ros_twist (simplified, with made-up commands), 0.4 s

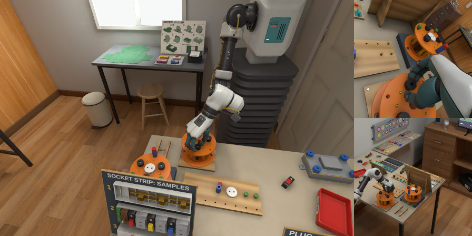R 486 -359 112, -1 1 -100, 59 -81 -1, 28, tips 15 26 124, 24 69 125, 5 69 125, -10 42 56, -22 41 51. Base. Camera 978 -398 685, -76 -6 -65, -5 100 -4

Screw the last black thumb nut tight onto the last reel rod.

twist: {linear: {x: -0.002, y: -0.002, z: 0.001}, angular: {x: 0.01, y: -0.01, z: 1.99}}
gripper: {position: 0.031}
thumb: {thumb_x: 0.000, thumb_y: -0.004, thumb_z: 0.000}
index: {index_x: 0.000, index_y: 0.003, index_z: 0.000}
middle: {middle_x: 0.002, middle_y: 0.005, middle_z: 0.000}
ring: {ring_x: 0.001, ring_y: -0.004, ring_z: 0.015}
little: {little_x: 0.000, little_y: -0.003, little_z: 0.011}
cmd_vel: {linear: {x: 0.000, y: 0.000}, angular: {z: 0.000}}
